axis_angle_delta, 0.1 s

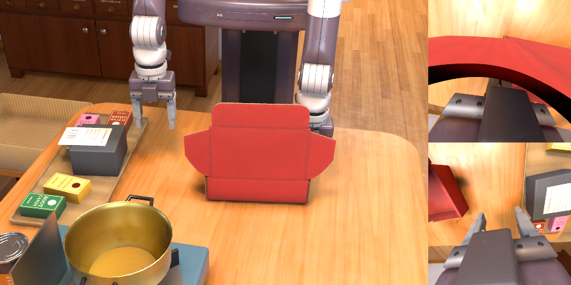R 465 -208 134, 0 1 -100, 6 -100 -1, 66. L 493 144 59, 0 0 -100, 6 -100 0, 8. Base. Camera 1500 68 789, -82 -11 -56, -13 99 -1

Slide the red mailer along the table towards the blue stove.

right position: -0.1 0.0 0.0; rotation: -0.55 -0.83 0.02 0.1
left position: -0.1 0.0 0.0; rotation: -0.84 -0.54 -0.04 0.2; gripper: 0.0
base: 4.6 -2.4 0.0
